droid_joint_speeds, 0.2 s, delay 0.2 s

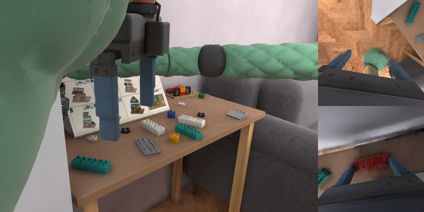R joints 85 -9 -86 55 -95 83 159, 864 342 770, 2 14 -99, 99 -10 0, 94. L joints 79 92 -51 141 113 -107 77, 407 434 994, 0 0 -100, 41 -91 0, 110. Torso joints 478. Base. Camera 177 645 1113, 62 -71 -34, -75 -66 3

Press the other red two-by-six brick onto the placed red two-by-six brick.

[0.21, 0.18, 0.15, 0.22, 0.21, 0.27, -0.68, 0.23, 0.00, -0.01, 0.00, 0.00, 0.00, 0.00, 0.00, 0.00, -0.001, 0.000, 0.000, 0.00]
